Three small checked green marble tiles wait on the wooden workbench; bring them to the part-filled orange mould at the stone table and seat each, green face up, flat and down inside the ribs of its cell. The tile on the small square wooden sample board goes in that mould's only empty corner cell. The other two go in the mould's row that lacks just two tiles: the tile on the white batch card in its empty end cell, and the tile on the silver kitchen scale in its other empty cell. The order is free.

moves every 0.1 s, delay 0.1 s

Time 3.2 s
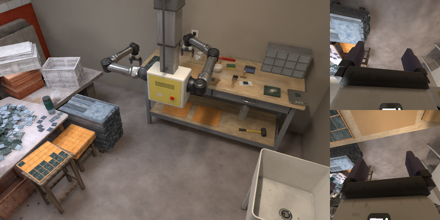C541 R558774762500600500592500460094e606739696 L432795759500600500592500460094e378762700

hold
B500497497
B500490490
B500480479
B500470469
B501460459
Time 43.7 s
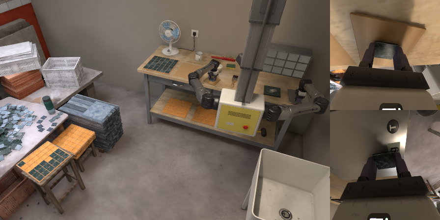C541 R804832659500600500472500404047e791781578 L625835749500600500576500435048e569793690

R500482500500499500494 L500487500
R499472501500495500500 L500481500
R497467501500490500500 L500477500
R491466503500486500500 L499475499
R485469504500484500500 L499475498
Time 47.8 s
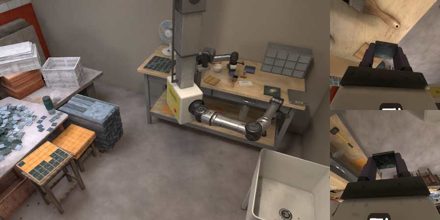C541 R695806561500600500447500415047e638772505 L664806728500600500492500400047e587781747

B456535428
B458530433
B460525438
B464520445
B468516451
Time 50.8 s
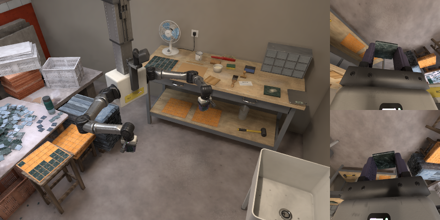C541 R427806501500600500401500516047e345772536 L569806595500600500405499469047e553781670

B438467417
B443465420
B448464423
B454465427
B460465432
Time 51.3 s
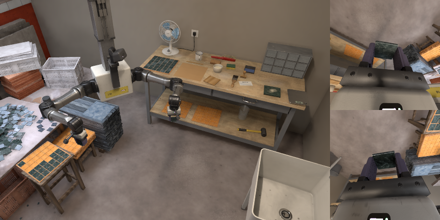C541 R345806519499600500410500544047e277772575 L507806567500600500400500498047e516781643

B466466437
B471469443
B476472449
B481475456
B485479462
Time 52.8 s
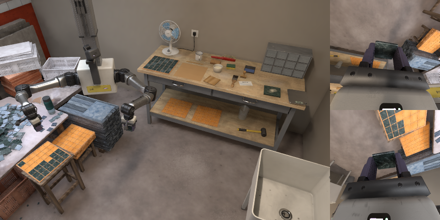C541 R269807551499600500428500569047e225773619 L439806548499600500404500528047e473781619

R488543508500497500500
R486550509500497500500
R484553510500497500500
R483554510500496500500
R484554510500496499500
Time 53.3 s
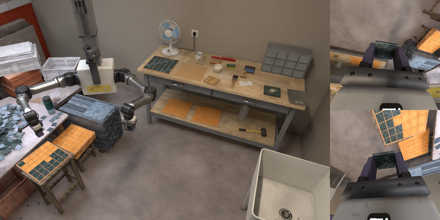C541 R262831555499600500424499565047e219783625 L439806548499600500404500528047e473781619

R484554510500497499500e493512510
R484554510500497500500
R483553509499497500500
R484553510499497500500
R484553510500496500500
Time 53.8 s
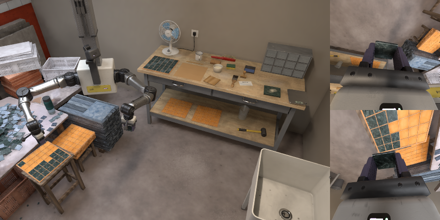C541 R254857560500600500420500561047e217789629 L439806548500600500404500528047e473781619

R485554510500496500500
R486554508500497500500
R488555507500497500500
R491556506499496500500
R494555504e513521488
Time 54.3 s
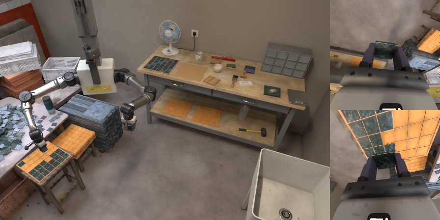C541 R247886565500600501417500555047e218798629 L439806548500600500404500528047e473781619

R496554502
R498543501
R499531501500499500500
R499520500
R499513500
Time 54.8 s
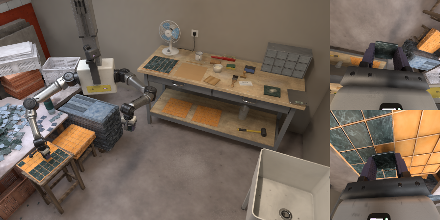C541 R245911566500600500415500553047e225810623 L439806548500600500404500528047e473781619

R500506500
hold
hold
hold
hold
hold
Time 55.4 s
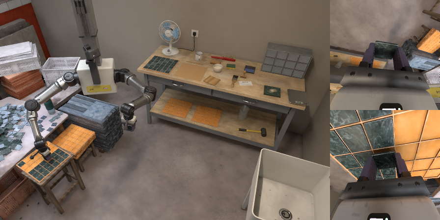C541 R245914566500600500415500553047e227812623 L439806548500600500404500528047e473781619

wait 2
R499503500500501500500
R499506500
R500507500
R501505499
R500504499
hold
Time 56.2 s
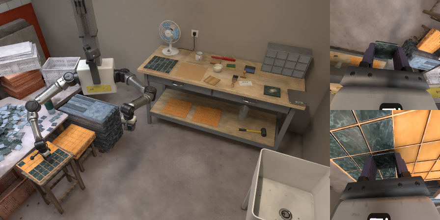C541 R244917566500600500415500553047e228814622 L439806548500600500404500528047e473781619

hold
hold
R500500501
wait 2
R500501500
hold
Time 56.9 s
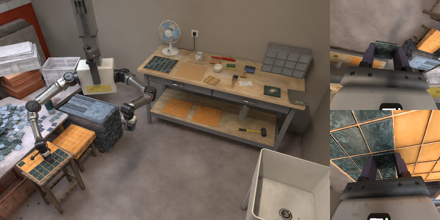C541 R244918566500600500415500553047e228814622 L439806548500600500404500528047e473781619

hold
hold
hold
R500500500500500500510
R500500500500500500507
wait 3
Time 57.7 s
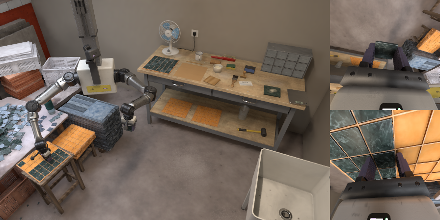C541 R244918566500600500415500553054e228814622 L439806548500600500404500528047e473781619

hold
R500492500
R500480500
R500466500500500500540
R500454500
R502448500
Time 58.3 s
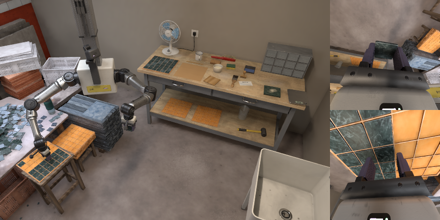C541 R244910566500600500415500553054e225809624 L439806548500600500404500528047e473781619

R506447500
R512448502
R518450504
R523452504e493480506
R527454505
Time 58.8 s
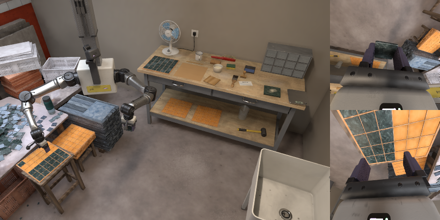C541 R250880567500600499415500553092e216795632 L439806548499600500404500528047e473781619

R529455506
R530456506
R527461506
R521469504
R513481502
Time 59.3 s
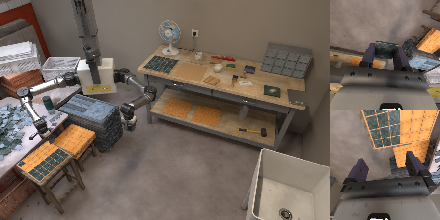C541 R263859570500600500415500553094e215790632 L439806548500600500404500528047e473781619

R506492501
hold
hold
hold
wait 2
R501500499
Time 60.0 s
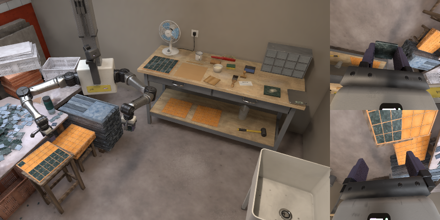C541 R267854571500600500415500553094e215788631 L439806548500600500404500528047e473781619

hold
hold
hold
B499499498
B496494490
B492487478
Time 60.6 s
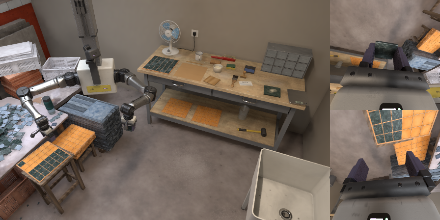C541 R267854571500600500416500554094e214788633 L438806548500600500404500528047e472781619

B488479466
B485471456
B482463447
B480457438
B480452431
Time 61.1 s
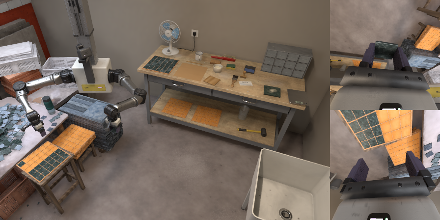C541 R234854592500600500425500566094e189788665 L400806543500600500409500542047e440781607

B482447425
B483442422
B486439420
B490438420
B493440421
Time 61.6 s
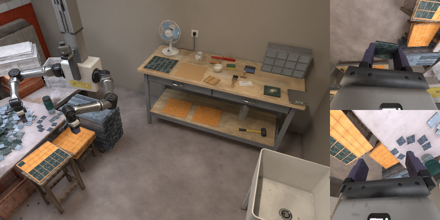C541 R184854633500600500444500583094e161788709 L333806544499600500423500564047e393781596

B496443424
B501447430
B504452436
B504459444
R502501499 B505467453
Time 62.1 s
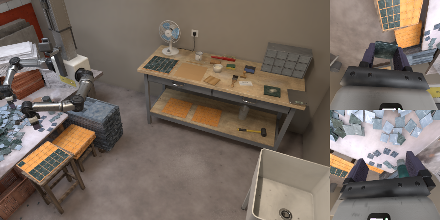C541 R137854686500600500470500595094e136788769 L253806558499600500445500583047e322781591

B506475464
B504483475
B502490486
hold
hold
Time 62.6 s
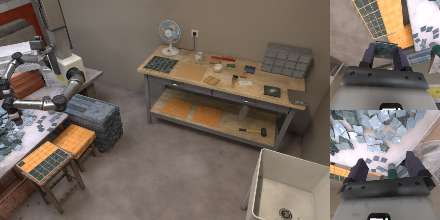C541 R124854706500600500480500598094e132788785 L227806566499600500453500588047e303781591

hold
hold
hold
hold
hold
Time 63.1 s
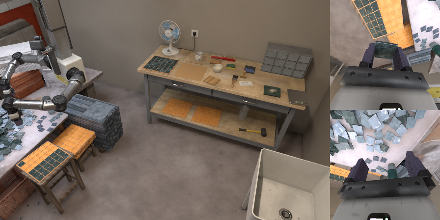C541 R125854705500600500480500598094e132788784 L228806566499600500453500588047e303781591

hold
L500512506500498500500
L499525513500496500500
L499538519500494500500
L498544523500492500500
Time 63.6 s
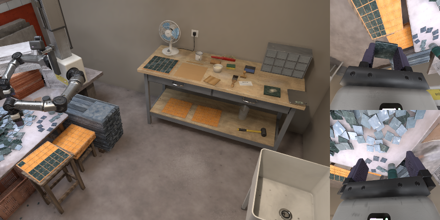C541 R125854705500600500480500598094e132788784 L228813569499600500450500587047e305786591

L498548525500492500500
L498548524500492500500
L498548524501492500500e504521502
L498548524501492500500
L498548524500492500500
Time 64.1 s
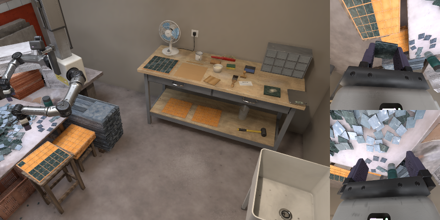C541 R125854705500600500480500598094e132789784 L227836581500600500439500579047e308797591

L498548525500492500500
L498548525500492500500
L498548525500492500500
L498548525500492500500
L498548525500492500500e496522508
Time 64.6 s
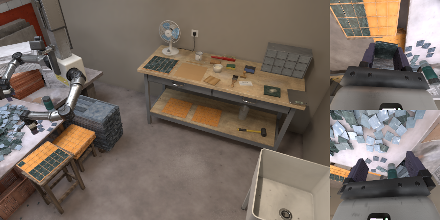C541 R125854705500600500480500598094e132789784 L226862594500600500427500569047e307810594

L499549523500492500500
L498549520500492501500
L499551517500492500500
L499552514500493500500
L499553510500495500500
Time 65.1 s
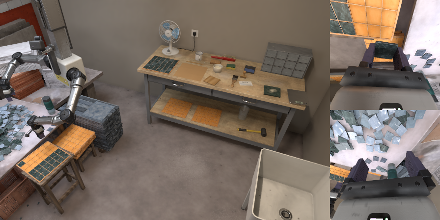C541 R125854705500600500480500598094e132789784 L225891606501600500417500556047e304827601

L500551506
L500541503e493516511
L500529502
L500518500
L500512500
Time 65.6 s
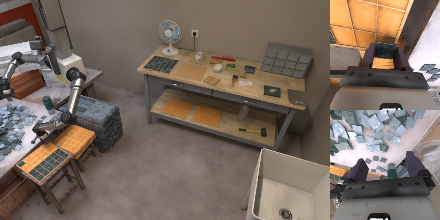C541 R125854705500600500480500598094e132788784 L225912609500600500416500554047e300834607

L500506500
L500502500
hold
hold
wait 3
L500502500
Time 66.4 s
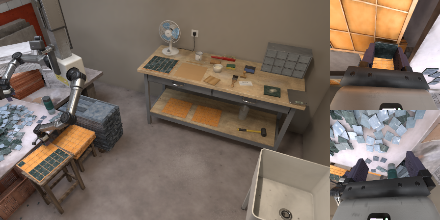C541 R125854705500600500480500598094e132788784 L225915609500600500416500554047e300836608

L501504500500499500500
L501505500
L500505500
L500504500
hold
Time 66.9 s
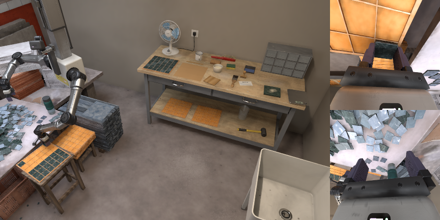C541 R125854705500600500480500598094e132788784 L225918609500600500415500553047e299837609

L500501500
hold
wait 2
L500501500
L500502500500500500510
L500501500500500500507
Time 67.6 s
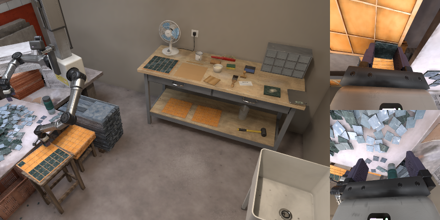C541 R125854705500600500480500598094e132788784 L225918609500600500415500553047e299837609

hold
hold
hold
hold
L501498500
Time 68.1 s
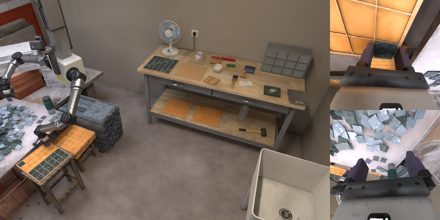C541 R125854705500600500480500598094e132788784 L225918609500600500415500553054e299837609

L501487500
L500474500500500500540
L499460500
L500451499e509477484
L500447499e508474484
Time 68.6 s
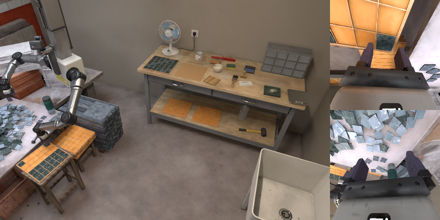C541 R125854705500600500480500598094e132788784 L225908609500600500415500553054e302834606

L500448499
L500458500
L500470501
L501485501
L500495500
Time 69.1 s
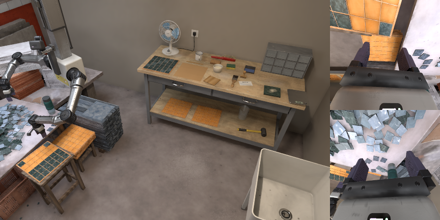C541 R125854705500600500480500598094e132788784 L225885609500600500415500553075e305823600

hold
hold
L500500500
hold
hold
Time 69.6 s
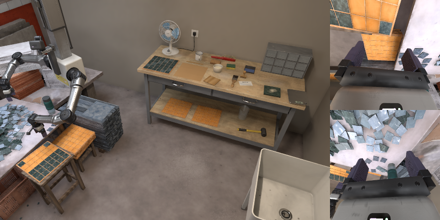C541 R125854705500600500480500598094e132788784 L225883609500600500415500553094e305822599

hold
hold
hold
hold
hold
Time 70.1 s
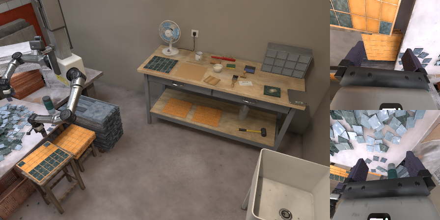C541 R125854705500600500480500598094e132788784 L225883609500600500415500553094e305822599

hold
hold
hold
hold
hold
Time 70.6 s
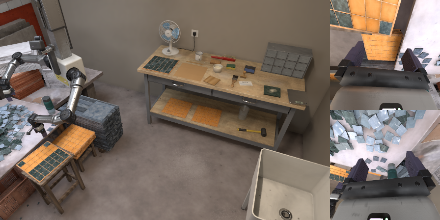C541 R125854705500600500480500598094e132788784 L225883609500600500415500553094e305822599

hold
hold
hold
hold
hold
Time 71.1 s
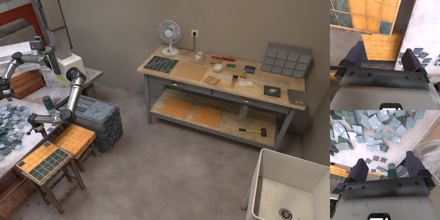C541 R125854705500600500480500598094e132788784 L225883609500600500415500553094e305822599

done
